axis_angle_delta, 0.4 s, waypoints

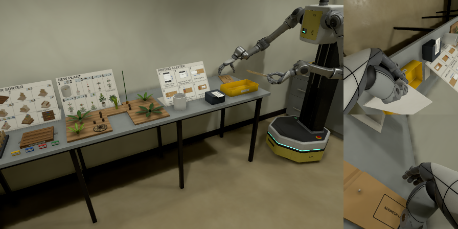R 727 -209 830, 1 -6 -100, 100 -2 1, 104, tips 8 -21 127, 25 123 128, 6 124 129, -11 124 124. L 540 254 937, 73 -67 8, -39 -32 86, 0, tips 18 -45 133, 25 -59 134, 7 -58 134, -11 -70 130. Base. Camera 1397 1869 1530, -5 -88 -47, -100 8 -5

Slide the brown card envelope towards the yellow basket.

right position: 1.0 2.3 0.0; rotation: 0.01 0.04 1.00 2.1; thumb: 0.0 -0.1 0.0; index: 0.0 0.0 -0.1; middle: 0.0 0.1 -0.1; ring: 0.0 0.0 0.1
left position: 0.0 0.0 0.0; rotation: 0.22 0.26 -0.94 0.5; thumb: 0.3 -1.5 -0.6; index: -0.3 1.0 -0.5; middle: -0.1 0.7 -0.4; ring: -0.1 0.0 0.0
base: -1.0 -2.8 0.5
